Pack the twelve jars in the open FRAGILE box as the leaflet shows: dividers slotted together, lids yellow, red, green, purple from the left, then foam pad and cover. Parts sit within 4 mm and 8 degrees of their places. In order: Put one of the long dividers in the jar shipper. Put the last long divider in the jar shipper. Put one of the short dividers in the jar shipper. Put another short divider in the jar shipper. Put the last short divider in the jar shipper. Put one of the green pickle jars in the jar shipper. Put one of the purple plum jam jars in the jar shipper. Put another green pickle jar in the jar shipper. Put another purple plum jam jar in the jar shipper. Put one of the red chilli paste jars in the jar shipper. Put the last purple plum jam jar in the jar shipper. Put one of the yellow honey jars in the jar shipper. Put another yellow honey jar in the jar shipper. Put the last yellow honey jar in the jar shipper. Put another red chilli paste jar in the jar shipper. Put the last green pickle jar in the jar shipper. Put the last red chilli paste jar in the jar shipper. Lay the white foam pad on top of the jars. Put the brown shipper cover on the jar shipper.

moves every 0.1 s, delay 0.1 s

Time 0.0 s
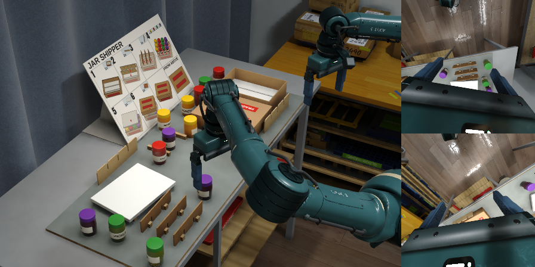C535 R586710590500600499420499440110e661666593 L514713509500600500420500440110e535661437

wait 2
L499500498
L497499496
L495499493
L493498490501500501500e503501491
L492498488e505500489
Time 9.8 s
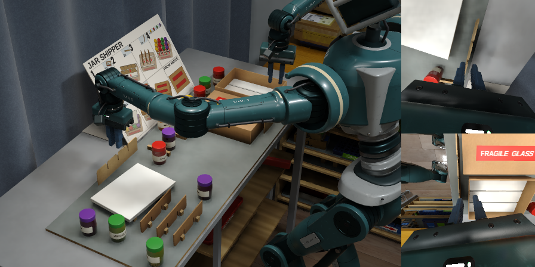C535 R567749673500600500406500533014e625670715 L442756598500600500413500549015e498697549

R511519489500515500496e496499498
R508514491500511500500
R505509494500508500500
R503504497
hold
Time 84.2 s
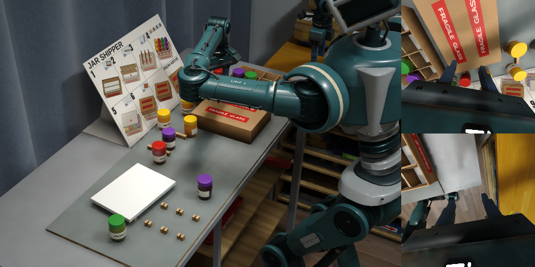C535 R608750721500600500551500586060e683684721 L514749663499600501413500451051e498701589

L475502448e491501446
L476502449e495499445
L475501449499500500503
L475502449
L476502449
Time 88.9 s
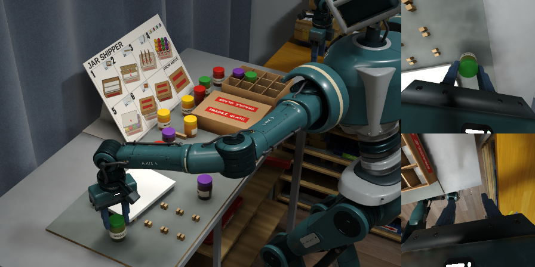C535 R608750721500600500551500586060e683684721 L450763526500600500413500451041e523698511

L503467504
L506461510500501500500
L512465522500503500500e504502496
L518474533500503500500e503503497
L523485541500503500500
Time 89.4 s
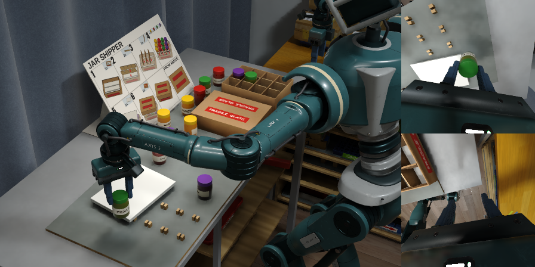C535 R608750721500600500551500586060e683684721 L455746535499600500412499453041e526698509

L525494546500504499500
L526499548500505499500
L527501549500505499500
L527500548501505500500
L527500549501505500500
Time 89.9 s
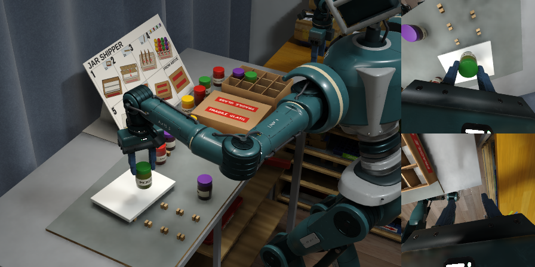C535 R608750721500600500551500586060e683684721 L469744560499600500408499461041e524697510

L527500549500504499500
L526500549500504499500
L526500548501505499500
L527500548501505500500
L526500548500504500500
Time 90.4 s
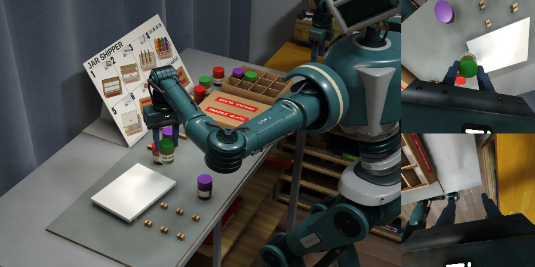C535 R608750721500600500551500586060e683684721 L483744586500600500405500469041e515698519

L526499548500504500500
L526499548501505499500e476502533
L526500548501505499500e477500538
Re500500500 L526500548500504500500e478500542
L527500548500504500500e479500545
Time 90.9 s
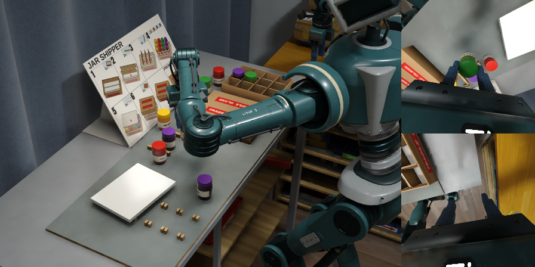C535 R608750721500600500551500586060e683683721 L497744612500600500403500476041e502700538

L527499548500505500500
L526499548501505500500
L527499548501504500500
L526499548500504500500
L526499548500505500500
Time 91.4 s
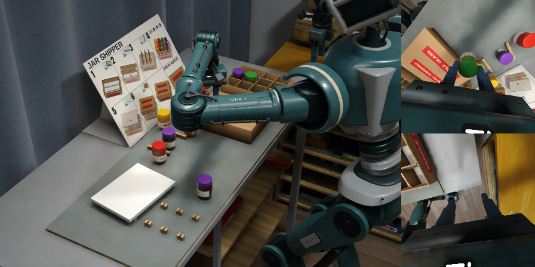C535 R608750721500600500551500586060e683684721 L511744639500600500401499485041e495700566

L527500548501505499500
L527500548501504499500e505497551
L526500547501504500500
L527499548501505500500
L527499547500505500500
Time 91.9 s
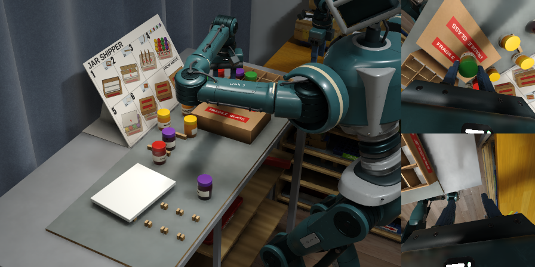C535 R608750721500600500551500586060e683684721 L526744665500600500400500493041e499700595

L526499548500504500500
L525500547501504500500
L525502545501504500500
L522505540501503500500e526498535
L516506530e521499527
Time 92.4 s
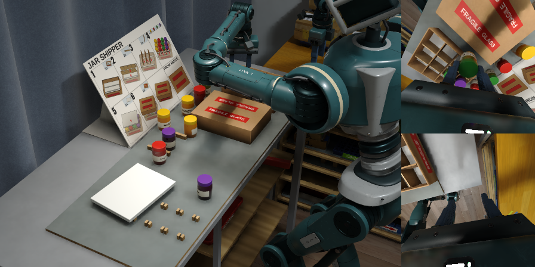C535 R608750721500600500551500586060e683684721 L539745689500600500400500501041e513699619

L509506519e514501516
L504504509e507501508
L501502502500500500500
hold
hold
hold
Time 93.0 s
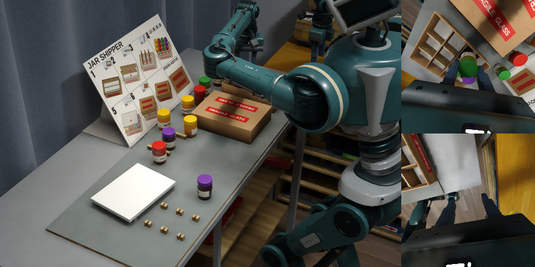C535 R608750721500600500551500586060e683684721 L542747694500600500400500501041e516699624

L500505500
L500510500
L500514500
L500516501
L500519500
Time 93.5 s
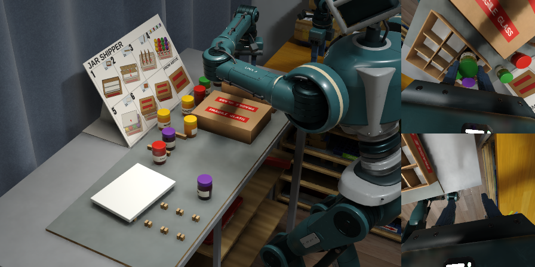C535 R608750721500600500551500586060e683684721 L542752694500600500400500501041e516702624

L500521500
L500518500500500501500
L500513500500500501510
L500506500500500500506
hold
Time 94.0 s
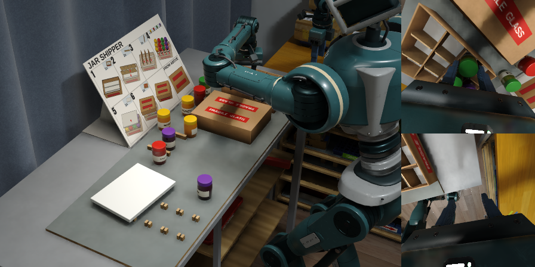C535 R608750721500600500551500586060e683684721 L542760694500600500400500501048e517707624

hold
L500498500
L500489500
L499479497
L496473485500501500500e488483488
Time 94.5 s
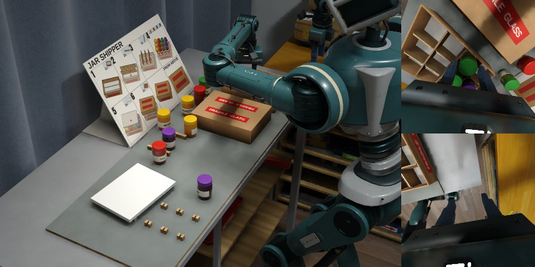C535 R608750721500600500551500586060e683684721 L542756694500600500400500501047e516704623

L492472471500502500503e480484478
L488483458500502500500e474493467
L486496449500503500500
L485502445500504500500
L484503445499503500500
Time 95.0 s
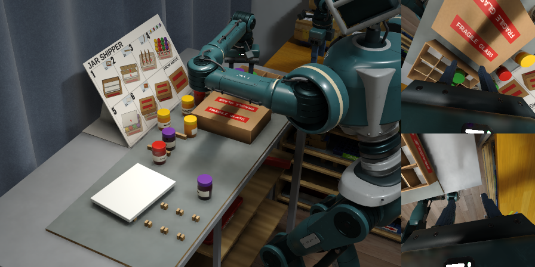C535 R608750721500600500551500586060e683684721 L536748671499600501400499506050e503701604

L484503445499503500500
L485503445499503500503
L485503445499503500500e488501443
L484503445499504499500e493497442
L484503444499504500500
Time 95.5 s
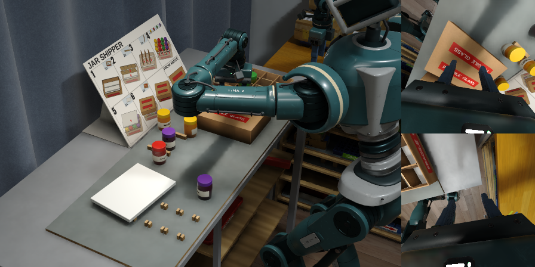C535 R608750721500600500551500586060e683684721 L527750642500600501401499512053e495702574

L485503444499503500500
L484502445499503500500
L484503445499503500503
L484503445499503500500
L485502445499503500504
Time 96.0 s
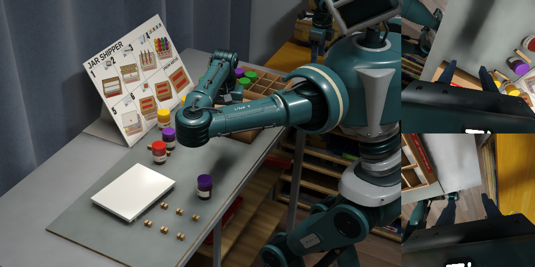C535 R608750721500600500551500586060e683684721 L519751612500600501402500517056e502702539

L485502444499504500500
L485502445499504500500
L484502445499503500500
L484502445500503500500
L485502448500503500500
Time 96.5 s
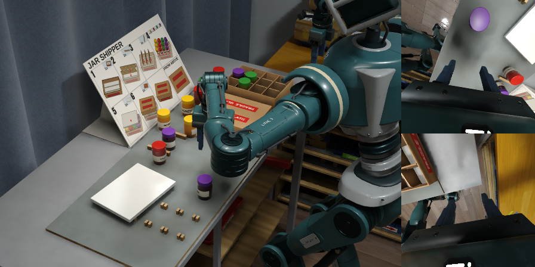C535 R608750721500600500551500586060e683684721 L511752583500600501403500524058e526697508

L487502452499503500503
L490502464e532498482
L493501476
L496500488500501501500
hold
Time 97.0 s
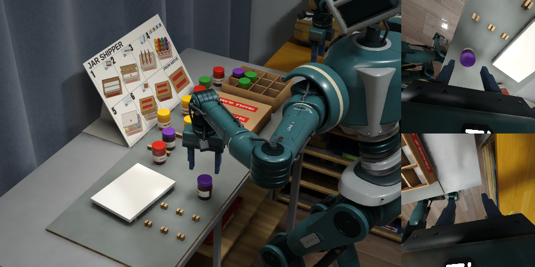C535 R608750721500600500551500586060e683684721 L507753565500600501404500527061e542695499

hold
hold
hold
hold
L501508501
L501516502
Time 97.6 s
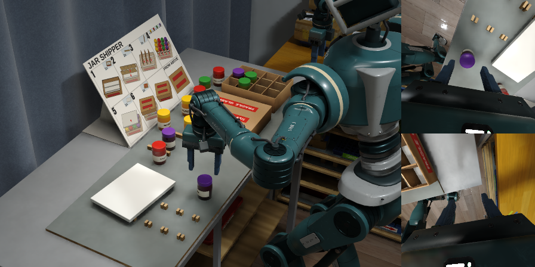C535 R608750721500600500551500586060e683684721 L507753566499600501404499527061e542695499

L501519501
L501519501
L500518500
L499514500
L500507500
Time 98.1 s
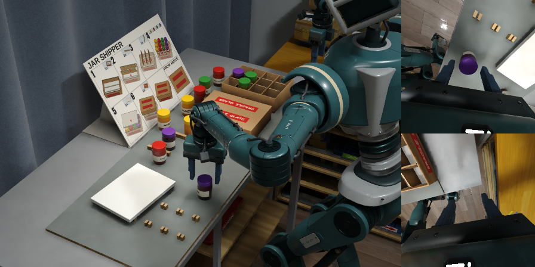C535 R608750721500600500551500586060e683684721 L507763566500600500404500527061e541694500

hold
hold
L500500500500500500476
hold
hold
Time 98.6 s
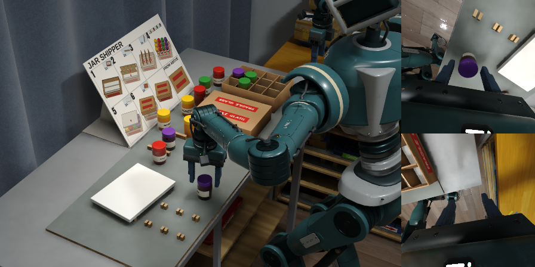C535 R608750721500600500551500586060e683684721 L507764566500600500404499527053e541694500

hold
hold
hold
L500498500
L500490500
L500479500
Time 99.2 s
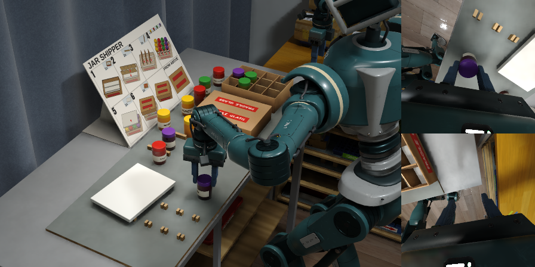C535 R608750721500600500551500586060e683684721 L507764566500600500404500527041e541694500

L500467501e503504499
L501459504e498508501
L503458514500503500500
L505462525500506500500
L507475539499509499500
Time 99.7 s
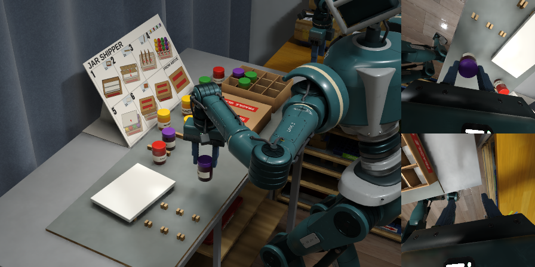C535 R608750720500600500551500586060e683684721 L508744570499600501405499530041e536697502

L509488549500511499500
L510496553500512500500
L510499555501512500500
L510500555501512500500
L510500556500512500500
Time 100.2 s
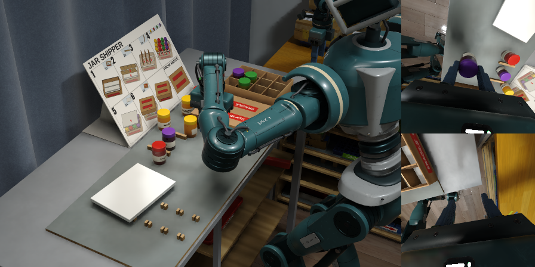C535 R608750721500600500551500586060e683684721 L513739597500600500413500549041e509699526

Re500500500 L510499556500512500500e468503561
L511500555501512500500e475500559
L511500555501512500500
L510500555500513500500
L510499554500513500500
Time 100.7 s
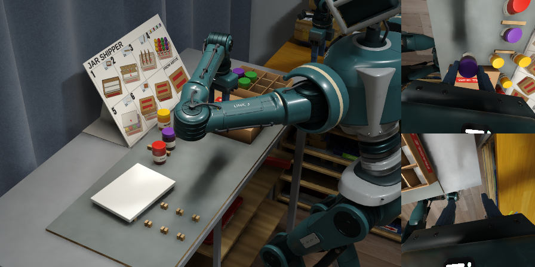C535 R608750721500600500551500586060e683684721 L518739627500600500426500568041e496700560

L510499555501512500500
L510499555501512500500
L510500555501512500500
L510500555501512500500
L509499554501512500500
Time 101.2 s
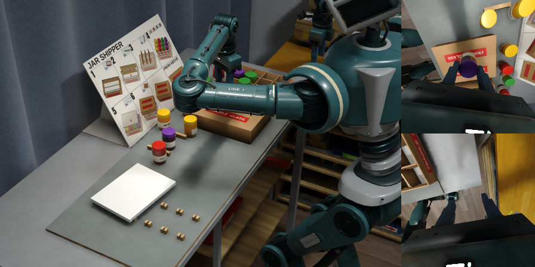C535 R608750721500600500551500586060e683684721 L523739656500600499444501583041e498701591

L510499555501513500500e518494549
Re500499500 L509500555501513500500e522492547
L509500555501513500500
L509501554501512500500
L508507549501511501500
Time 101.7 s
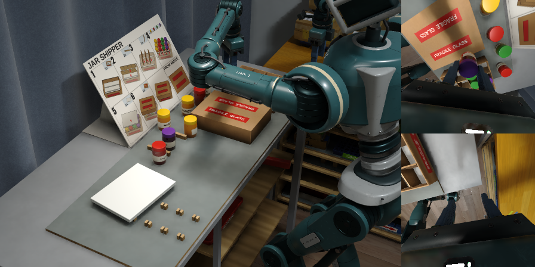C535 R608750721500600500551500586060e683684721 L529739686500600499465501594041e511698618

L506514541501509501500
L503518525501505500500
L500518509501502500500
L498511501
L498504500
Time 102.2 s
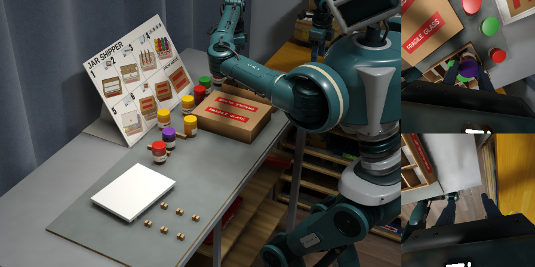C535 R608750721500600500551500586060e683684721 L531747701500600500475500597041e520700627

hold
hold
hold
hold
L500504499
L501509499
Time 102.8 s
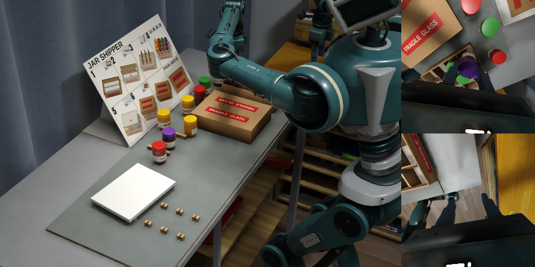C535 R608750721500600500551500586060e683684721 L531748701500600500475500597041e519701627

L501513499
L500516500
L500519500
L500520500
L500517500
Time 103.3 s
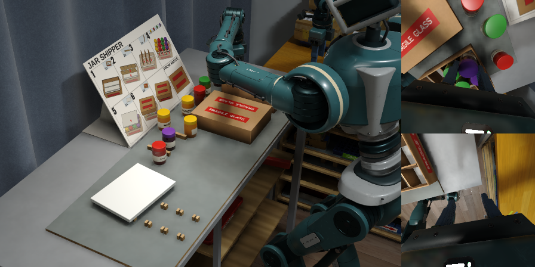C535 R608750721500600500551500586060e683684721 L531757700500600500475500597041e519706626

L500512500500500500510
L500506500500500500507
hold
hold
L500498500
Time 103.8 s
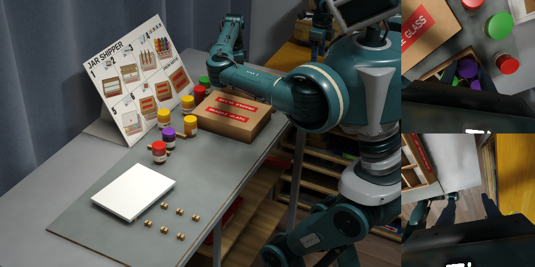C535 R608750721500600500551500586060e683684721 L531760700500600500475500597048e519708626

L500490500e499492500
L499480499e497485498
L495469492e492482494
L489464483e485484485
L481474470
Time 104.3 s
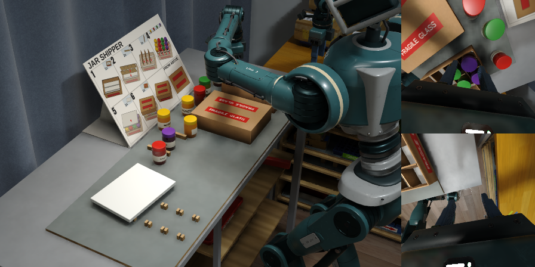C535 R608750721500600500551500586060e683684721 L529748697500600500475500597048e516701623

L475489461500500500503
R500500500 L471499456
L471503455500500500504
L471504454
L471505454e481502454
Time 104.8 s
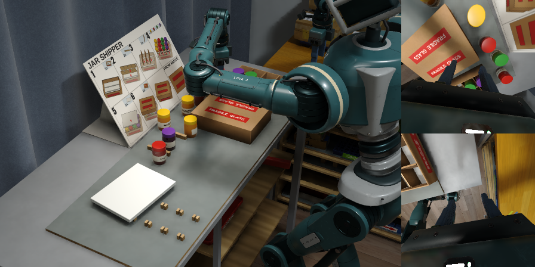C535 R608750721500600500551500586060e683684721 L514746674499600501475499597053e501703600

L471505455e485501455
L472504455e488500453
L472504455
L471504455499500500503
L471504455
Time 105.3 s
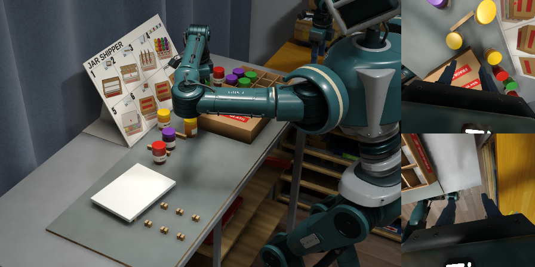C535 R608750721500600500551500586060e683684721 L499749649500600501475499597056e495703574

L471505454
L471504455
L471504455500500500503
L471504455e508495460
L472504455
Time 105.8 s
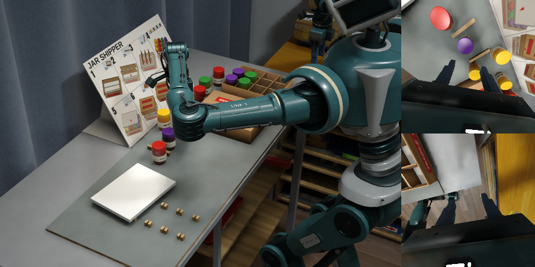C535 R608750721500600500551500586060e683684721 L484751624500600500475500597059e498703551

L473503457
L476504461
L481503471
L488501481
L494500491
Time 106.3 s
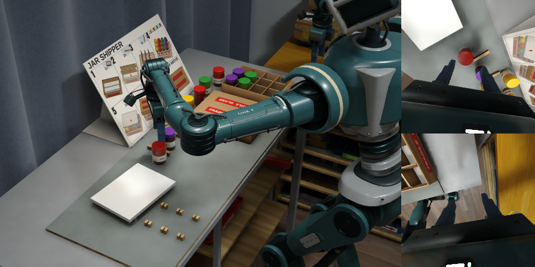C535 R608750721500600500551500586060e683684721 L473752606500600501475500597059e503702537

hold
hold
hold
L502508501
L503516501
L502521501
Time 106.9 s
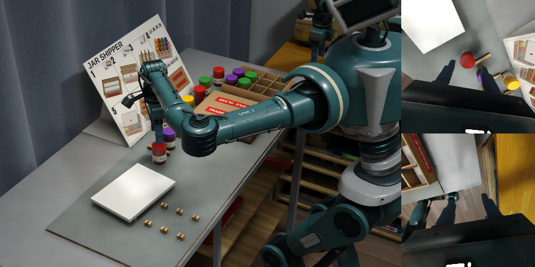C535 R608750721500600500551500586060e683684721 L472755606500600500475500597059e503703537

L501521501
L501518500
L500514500
L500508500
hold
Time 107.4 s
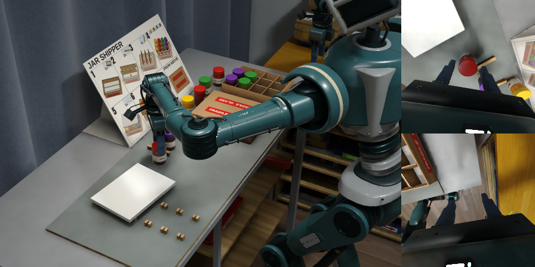C535 R608750721500600500551500586060e683684721 L473764606500600500475500597059e503705537

hold
L500500500500500501478
hold
hold
hold
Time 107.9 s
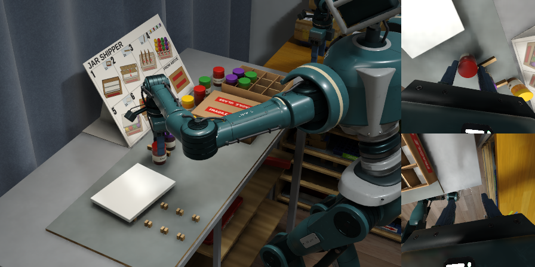C535 R608750721500600500551500586060e683684721 L473764606499600500475500597041e503705537

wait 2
L500498500
L500489500
L500478500
L501466501
L503459503
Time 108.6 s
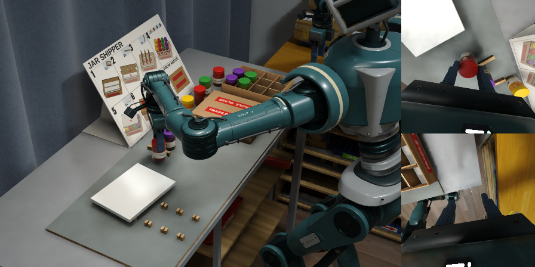C535 R608750721500600500551500586060e683684721 L473758606499600500475500597041e503703537

L510457511e495490509
L518462519e493491515
L527475529e491495522
L534488537500500499500e489497529
L536495541
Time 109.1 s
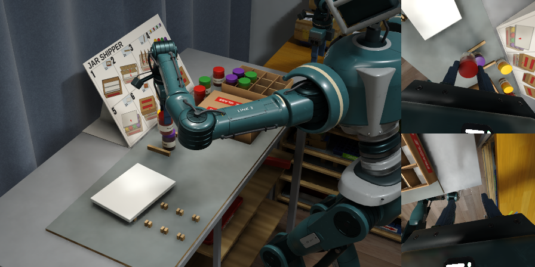C535 R608750721500600500551500586060e683684721 L482740616499600500475500597041e499700546

L538498542
L538500542
L537500541
L538500542e496498544
L538500542e499496546
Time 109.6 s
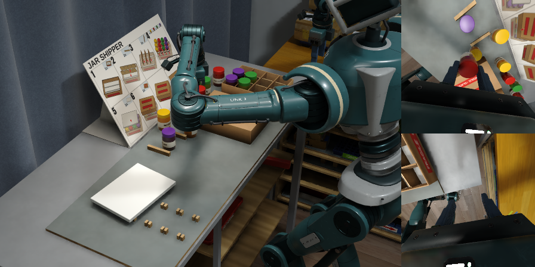C535 R608750721500600500551500586060e683684721 L502739639500600500475500597041e495700568

L538499542
L537499541
L538500541
L538500541
L538500541
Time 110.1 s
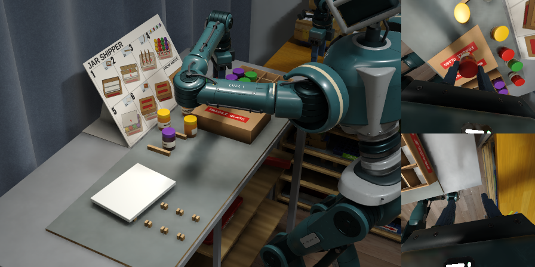C535 R608750721500600500551500586060e683684721 L523739661500600500475500597041e499699595

L538499542e520494546
L538499542
L537499541
L538500541500500499500
L537500541
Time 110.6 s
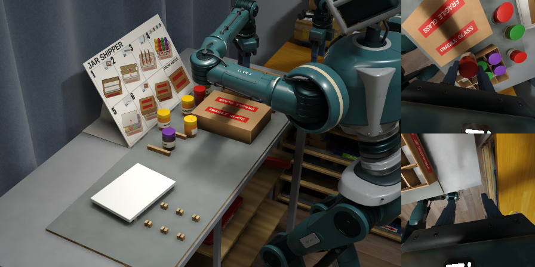C535 R608750721500600500551500586060e683684721 L543739684499600500475500597041e513697620

L537500541
L536502540
L532508536e540498530
L527515530e535501523
L518517521
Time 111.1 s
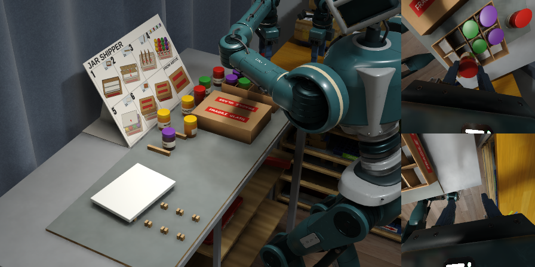C535 R608750721500600500551500586060e683684721 L562742705500600499475501597041e534697638

L510515512
L504509505
L501503502
hold
hold
